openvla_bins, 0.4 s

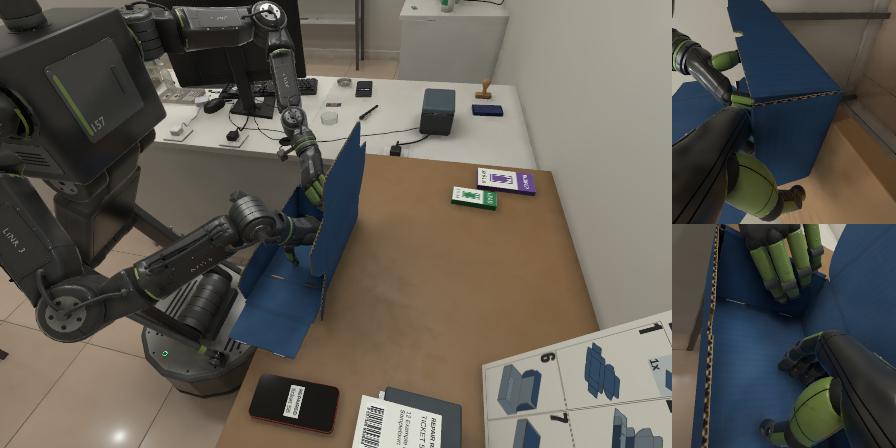R -64 66 765, 5 68 73, 76 -50 41, 56, tips 15 11 124, 21 82 125, 4 83 125, -12 82 122, -28 85 109. L 0 -64 849, 76 59 27, 32 -70 64, 49, tips 15 -21 124, 21 -87 125, 4 -82 126, -13 -73 122, -27 -71 109. Base. Camera 609, -6 -69 -72

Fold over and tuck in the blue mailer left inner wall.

128 128 128 128 128 128 167 128 128 128 127 128 128 128 128 128 128 128 128 128 128 128 127 131 127 128 128 128 123 128 123 128 128 128 128 128 128 128 128 128 128 128 135 128 128 128 128
